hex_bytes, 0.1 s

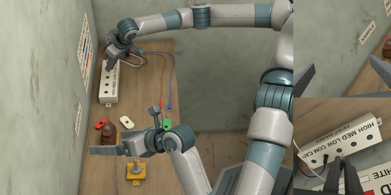R -221 1138 1286, -39 90 16, -57 -10 -81, 10. L -160 942 722, -78 49 38, 59 40 70, 128. Base. Camera 1257, -4 72 69, 100 5 0

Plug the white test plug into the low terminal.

81C7F28548097B27BEFFF800800800800800800000800800800
